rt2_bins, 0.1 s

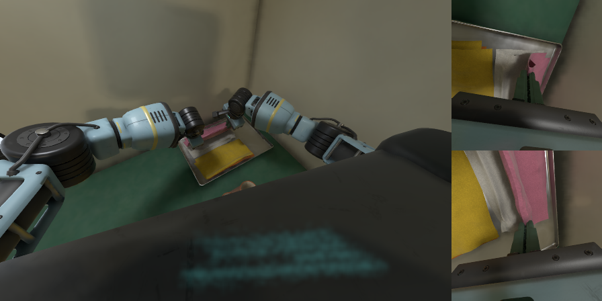R 621 -190 76, 37 9 -92, 89 23 38, 2. L 572 -2 76, 38 9 -92, 89 23 39, 2. Base. Camera 114 -21 609, 56 -17 -81, -29 -96 0

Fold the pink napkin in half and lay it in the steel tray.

0 125 127 124 128 129 128 247 125 127 124 128 128 128 247 128 128 128
